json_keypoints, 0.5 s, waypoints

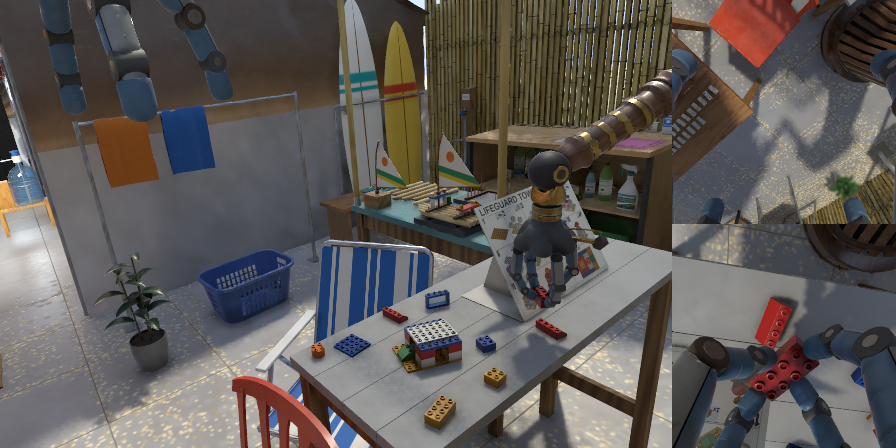R 394 -342 106, 0 0 -100, 63 78 0, 25, tips 0 -22 178, 38 0 178, 0 22 178, -39 0 178. L 369 478 634, 0 0 -100, 0 -100 0, 195, tips 0 110 179, 110 0 179, 0 -110 179, -110 0 179. Base. Camera -65 571 642, 75 -57 -33, -63 -77 -10
{"right": {"points": [394.5, -342.1, 226.4, 380.0, -359.6, 106.4, 408.2, -324.7, 106.3], "thumb": [0.0, -22.4, 177.8], "index": [37.7, 0.0, 178.0], "middle": [-0.4, 22.1, 178.4], "ring": [-38.8, -0.4, 177.9]}, "left": {"points": [368.5, 477.7, 753.7, 368.6, 370.0, 633.7, 368.9, 585.4, 633.7], "thumb": [0.0, 109.8, 178.8], "index": [109.9, 0.0, 178.8], "middle": [0.0, -109.9, 178.8], "ring": [-109.8, 0.0, 178.8]}, "base": [0.0, 0.0, 0.000]}

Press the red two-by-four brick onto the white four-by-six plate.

{"right": {"points": [479.9, -183.0, 225.5, 472.8, -196.5, 105.5, 486.7, -169.8, 105.5], "thumb": [0.0, -0.3, 164.5], "index": [4.7, -0.2, 161.3], "middle": [-0.3, -10.2, 157.2], "ring": [-5.7, -0.4, 161.3]}, "left": {"points": [368.0, 478.1, 753.6, 368.1, 370.2, 633.7, 368.3, 585.6, 633.5]}, "base": [0.1, 0.0, 0.000]}
